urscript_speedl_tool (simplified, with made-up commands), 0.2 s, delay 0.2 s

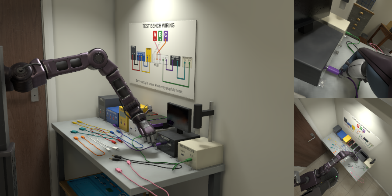R 34 485 1433, 27 95 13, 43 0 -90, 0, tips 8 38 105, 14 41 105, 5 39 55, -9 35 47, -18 35 42. Base. Camera 523, 0 19 98, 100 0 0

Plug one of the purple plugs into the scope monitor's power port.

speedl(in_tool([0.008, 0.000, 0.002, 0.00, 0.00, 0.00]), a=5)
rq_move(254)
set_thumb([0.000, 0.000, 0.000])
set_index([0.000, 0.000, 0.000])
set_middle([0.000, 0.000, 0.000])
set_ring([0.002, 0.007, -0.004])
set_little([0.000, 0.000, 0.000])
set_base([0.000, 0.000, 0.00])
